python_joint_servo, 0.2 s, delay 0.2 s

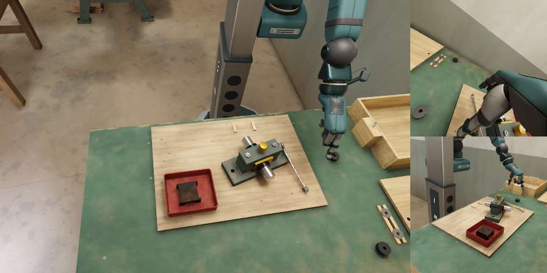R joints 90 30 111 0 11, 85 -579 149, 11 -4 -99, -14 -99 3, 67, tips 16 -11 123, 16 100 126, 6 42 77. Torso joints 694. Base. Camera -306 -972 725, 7 57 -82, 100 -3 7
arm.servo_j([1.565, 0.526, 1.932, 0.001, 0.187])
arm.gripper.move(0.067)
arm.move_thumb(0.016, -0.011, 0.123)
arm.move_index(0.016, 0.100, 0.126)
arm.move_middle(0.006, 0.042, 0.077)
torso.move(0.694)
base.move(0.000, 0.000, 0.000)

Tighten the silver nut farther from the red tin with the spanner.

arm.servo_j([1.570, 0.541, 1.918, -0.007, 0.215])
arm.gripper.move(0.048)
arm.move_thumb(0.015, 0.005, 0.122)
arm.move_index(0.016, 0.090, 0.126)
arm.move_middle(0.006, 0.044, 0.075)
base.move(0.000, 0.000, 0.001)
